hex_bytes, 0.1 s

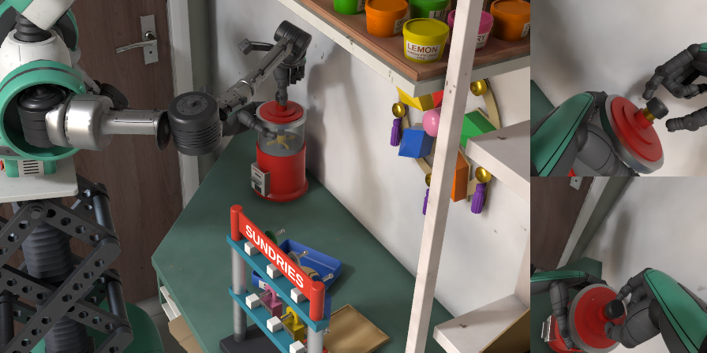R 38 877 1603, 1 100 1, -5 -1 100, 22, tips 15 21 124, 15 73 126, 6 44 74, -10 40 66, -21 39 59. L 31 956 1607, 96 16 -25, -25 0 -97, 96, tips 13 14 122, 20 -111 120, 4 -110 125, -13 -109 121, -29 -104 103. Base. Camera 1147, 0 57 82, 100 0 0

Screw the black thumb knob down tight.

8008008058017F85EEC528008008008008008008008008008008008007FF7FF80E80080080080080080003D800800800800800800800800800800800800800800800800800800
